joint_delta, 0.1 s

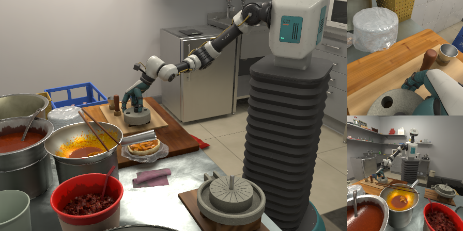R joints 4 46 91 21 -72 105, 466 -555 93, 46 23 -86, 2 -97 -25, 70, tips 15 5 125, 25 89 125, 7 92 125, -9 40 60, -21 39 54. Torso joints 389. Base. Camera 1584 381 719, -77 -49 -41, -54 84 -1

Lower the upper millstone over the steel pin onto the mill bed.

R499520517523485508484t502531497i498482499m499481498r500500498l500501499 B500500500
